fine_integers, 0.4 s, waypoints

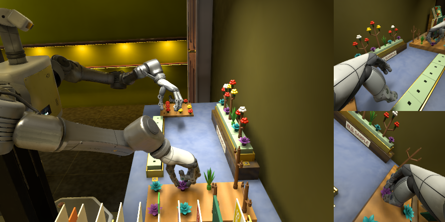R 667 -325 60, 1 0 -100, 99 13 1, 16, tips 16 33 134, 26 63 136, 7 67 135, -11 44 69. L 630 140 112, -9 -41 -91, -92 39 -9, 62, tips 12 -12 134, 25 -89 136, 7 -90 135, -11 -44 71. Base. Camera 640 -918 586, -2 91 -42, 100 0 -5
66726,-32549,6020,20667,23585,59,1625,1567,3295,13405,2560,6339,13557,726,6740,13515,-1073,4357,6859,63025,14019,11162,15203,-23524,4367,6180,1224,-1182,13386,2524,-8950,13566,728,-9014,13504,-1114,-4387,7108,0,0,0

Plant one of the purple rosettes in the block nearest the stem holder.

66728,-32573,6246,20664,23582,59,103,1647,3804,13356,2568,5994,13475,714,6416,13423,-1073,4457,6559,63024,14014,11169,15199,-23516,4377,6191,1257,-1187,13390,2521,-8945,13569,727,-9018,13500,-1117,-4406,7084,-8,12,4
